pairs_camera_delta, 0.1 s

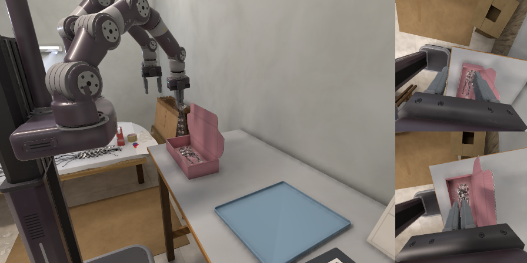R -87 -140 1070, 1 85 52, 91 -22 34, 8. L -232 -213 1172, 3 94 34, 92 -16 36, 58. Base. Camera 503, -3 -94 -34

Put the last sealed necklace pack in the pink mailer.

R: position x=+4 y=+44 z=+12 rotation rx=-2.4 ry=-0.3 rz=+1.0 grip=-3 | L: position x=+0 y=+0 z=+1 rotation rx=+0.0 ry=+0.0 rz=+0.1 | base forward=+0 left=+0 turn_left=+0.0
